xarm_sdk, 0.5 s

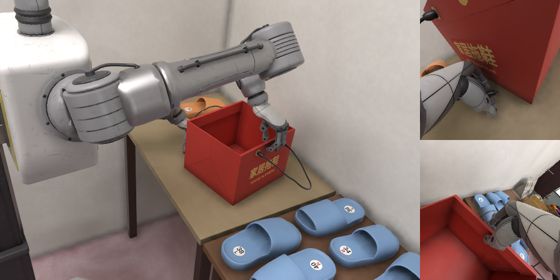R 680 -109 962, 0 0 -100, 36 -93 0, 5, tips 17 39 134, 25 62 135, 6 59 135, -11 55 130. L 579 157 785, -10 -24 -97, -93 37 0, 10, tips 17 -32 122, 18 -70 123, 6 -47 80, -11 -43 71. Base. Camera -97 -794 1619, 51 66 -55, 82 -56 9
right.set_servo_cartesian([680.4, -109.3, 962.1, -180.0, 0.2, 20.8])
right.set_gripper_position(39)
right.move_thumb(16.7, 39.2, 133.8)
right.move_index(24.9, 61.6, 135.2)
right.move_middle(6.1, 58.8, 134.5)
right.move_ring(-11.3, 54.7, 130.4)
left.set_servo_cartesian([578.8, 157.3, 784.9, 180.0, -15.0, -111.7])
left.set_gripper_position(85)
left.move_thumb(16.6, -31.9, 121.8)
left.move_index(18.0, -70.1, 123.2)
left.move_middle(6.4, -46.8, 80.1)
left.move_ring(-10.9, -43.4, 70.8)
base.move(0.0, 0.0, 0.0)

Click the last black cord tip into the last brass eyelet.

right.set_servo_cartesian([680.3, -109.4, 962.1, -179.9, 0.2, 20.8])
right.set_gripper_position(0)
right.move_thumb(12.7, 52.4, 128.8)
right.move_index(23.4, 51.8, 131.4)
right.move_middle(6.0, 57.0, 133.7)
right.move_ring(-11.2, 52.7, 129.5)
left.set_servo_cartesian([578.1, 156.1, 784.4, 180.1, -14.9, -111.7])
left.set_gripper_position(53)
left.move_thumb(16.5, -34.5, 122.8)
left.move_index(18.2, -65.7, 124.0)
left.move_middle(6.3, -46.9, 80.4)
left.move_ring(-10.8, -43.1, 70.6)
base.move(-0.1, -0.1, 0.0)
